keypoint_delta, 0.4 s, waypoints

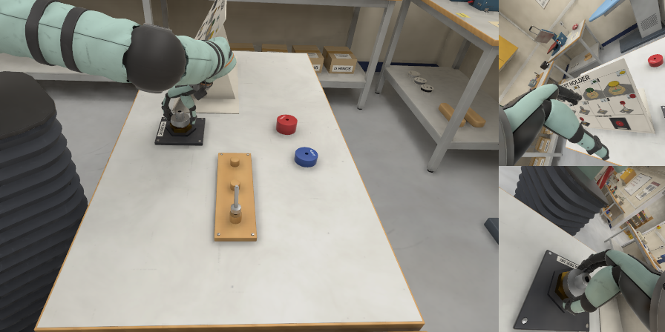R -152 481 759, 0 100 1, -93 0 37, 53, tips 13 6 104, 20 72 105, 5 72 105. L -221 193 909, 0 100 0, -74 0 -67, 81, tips 13 10 103, 18 -89 104, 3 -90 105. Base. Camera 525, 3 64 77, 100 -5 0

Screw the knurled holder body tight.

R499499502481501531521501463t500508500i500492500m500492500 L500500501499500499499500499 B500500500
